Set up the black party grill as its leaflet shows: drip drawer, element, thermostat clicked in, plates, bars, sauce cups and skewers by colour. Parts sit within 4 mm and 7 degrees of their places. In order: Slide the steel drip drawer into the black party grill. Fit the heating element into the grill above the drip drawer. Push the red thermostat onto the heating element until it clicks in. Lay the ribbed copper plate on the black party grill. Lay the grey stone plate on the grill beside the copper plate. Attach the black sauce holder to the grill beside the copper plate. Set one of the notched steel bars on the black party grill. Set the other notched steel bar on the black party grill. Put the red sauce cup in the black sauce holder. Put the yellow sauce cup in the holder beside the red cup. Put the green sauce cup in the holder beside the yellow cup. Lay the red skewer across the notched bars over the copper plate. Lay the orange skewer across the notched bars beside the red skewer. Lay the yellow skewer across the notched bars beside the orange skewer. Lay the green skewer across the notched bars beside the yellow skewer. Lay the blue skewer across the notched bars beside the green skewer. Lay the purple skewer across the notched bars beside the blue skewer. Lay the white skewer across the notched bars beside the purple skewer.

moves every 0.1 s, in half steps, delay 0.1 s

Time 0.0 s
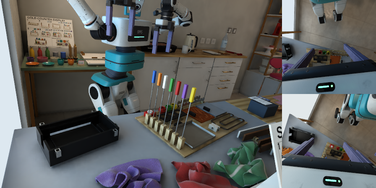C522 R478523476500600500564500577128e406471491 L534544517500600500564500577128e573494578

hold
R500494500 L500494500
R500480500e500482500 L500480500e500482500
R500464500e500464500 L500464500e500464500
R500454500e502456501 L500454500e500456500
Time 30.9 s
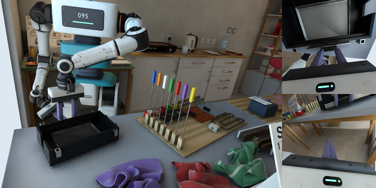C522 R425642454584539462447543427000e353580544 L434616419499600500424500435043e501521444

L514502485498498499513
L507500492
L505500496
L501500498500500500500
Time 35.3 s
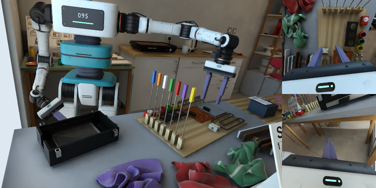C522 R425642454584539462447543427000e352580544 L593584442492599490428501569056e566511515

Re501500498 L561578515505518496500e496500449
L553574513505514496500
L540556507503510495500
L522544506502506497500
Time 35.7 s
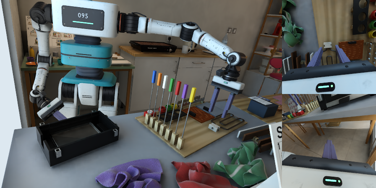C522 R425642454584539462447543427000e353580544 L605601445493600495437500578056e564512504

L509522501
hold
L500500500
hold
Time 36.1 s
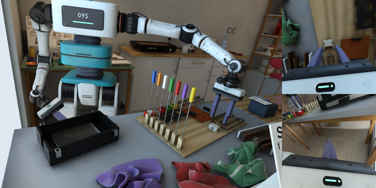C522 R425642454584539462447543427000e353580544 L607605446494600495439500579056e564513502

L500502500
L500516500500502500500
L501530498
L501536498
L500536500501500498500
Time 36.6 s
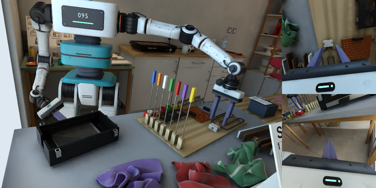C522 R425642454584539462447543427000e353580544 L607609446494600495439500579056e563515500

L500532500
L500526500
L500516500
hold
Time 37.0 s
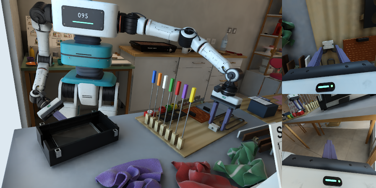C522 R425642454584539462447543427000e353580544 L607616446495600496439500580056e562518497

hold
L500498500500500500460
L500500500500500500460
L500500500500500500460
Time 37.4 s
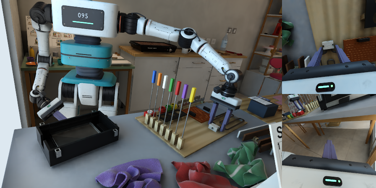C522 R425642454584539462447543427000e353580544 L607617446495600496439500580056e562518497

L500500500500500500460
L500500500500500500490
L500500500500500500490
L500500500500500500490
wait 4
L497474498
L491448495499500502500
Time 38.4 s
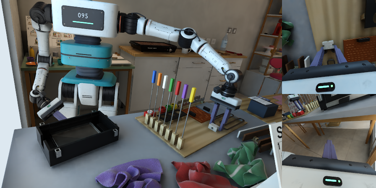C522 R425642454584539462447543427000e353580544 L607615445495600496439500579043e563517498

L477426491496500502500
L461412484495500504500
L449406479494498506500
L443408478494498506500
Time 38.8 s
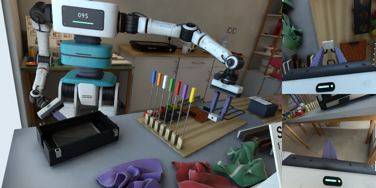C522 R425642454584539462447543427000e353580544 L599596442492599492439502579043e565511509

L440412476494500506500
L436414474497500505500
L433416472497498505500
L430420473495498504500
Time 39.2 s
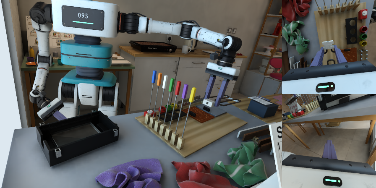C522 R425642454584539462447543427000e353580544 L587579437489599489438502578043e566510514

L428422472
L427426471497500501500
L424430467
L422432468
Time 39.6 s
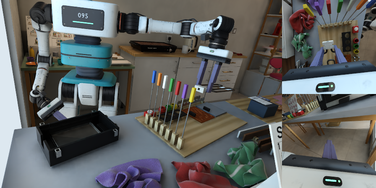C522 R425642454584539462447543427000e353580544 L571562431489598486437504577043e566508514

L417436467500500500500e493474465
L415442466499500497500
L415448463501500494500
L412456464504500493500
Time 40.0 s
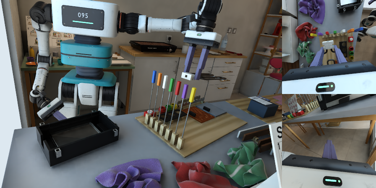C522 R425642454584539462447543427000e353580544 L553549424490598485437505577043e565503507

L409462462504500493500
L406468463504500493500e471462434
L406474463504500493500e465458433
L406480463505500491500
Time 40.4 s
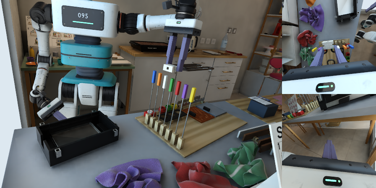C522 R425642454584539462447543427000e353580544 L530540414497599489437507577043e558494489

L404488462505500491500
L402496461504500493500
L401502463504500493500
L401508463504500493500
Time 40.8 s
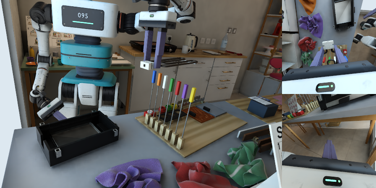C522 R425642454584539462447543427000e353580544 L511539407502600493437507577043e549489476

L403514464505500496500
L402520465504500498500e426488440
L404526466502500497500
L404530466501500498500
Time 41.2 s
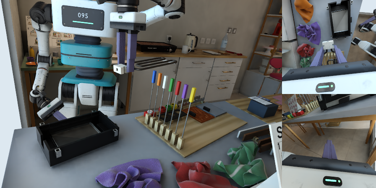C522 R425642454584539462447543427000e353580544 L486543398506600497437507577043e529486458

L405538467502500501500
L407542468501500503500
L409548469500500504500
L410552472
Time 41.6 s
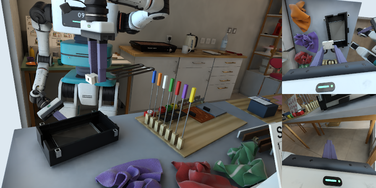C522 R425642454584539462447543427000e353580544 L465553390504600498436504577043e512490448

L413558474498500503500
L418564474499500506500
L424572476498498508500
L430576477498498508500
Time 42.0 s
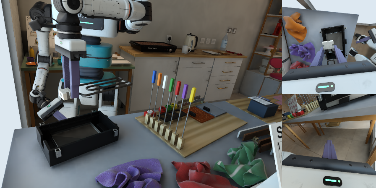C522 R425642454584539462447543427000e353580544 L447568385500600497435502576043e496499443

L436582478497500505500
L443588483497500505500
L457592486
L471588490498500503500
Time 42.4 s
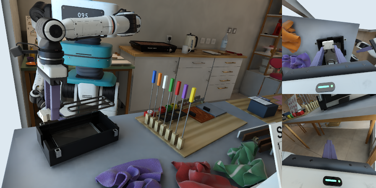C522 R425642454584539462447543427000e353580544 L434587381496600496435500576043e483511442

L484570495
L497548498
L500524500
hold
